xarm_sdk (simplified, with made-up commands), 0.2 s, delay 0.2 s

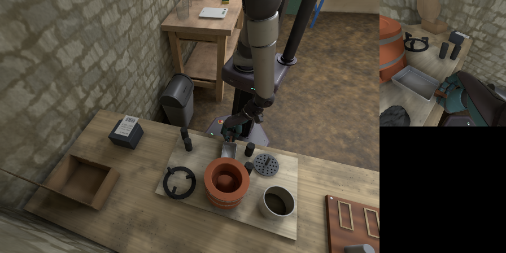R 391 95 851, 31 15 -94, 42 -91 -1, 5, tips 17 38 124, 23 59 124, 2 58 122, -10 40 66, -21 39 60. Camera 832 246 1600, -44 -39 -81, -55 83 -10
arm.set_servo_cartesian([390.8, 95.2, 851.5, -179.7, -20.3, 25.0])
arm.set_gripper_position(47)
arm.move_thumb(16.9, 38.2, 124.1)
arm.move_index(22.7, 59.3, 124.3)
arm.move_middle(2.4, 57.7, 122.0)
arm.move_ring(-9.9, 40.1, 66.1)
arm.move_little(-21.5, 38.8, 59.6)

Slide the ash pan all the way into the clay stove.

arm.set_servo_cartesian([384.4, 98.9, 861.8, -179.1, -25.2, 27.3])
arm.set_gripper_position(0)
arm.move_thumb(20.6, 72.8, 105.3)
arm.move_index(20.5, 42.7, 117.5)
arm.move_middle(5.2, 44.2, 114.4)
arm.move_ring(-9.9, 40.2, 66.2)
arm.move_little(-21.3, 38.9, 59.7)
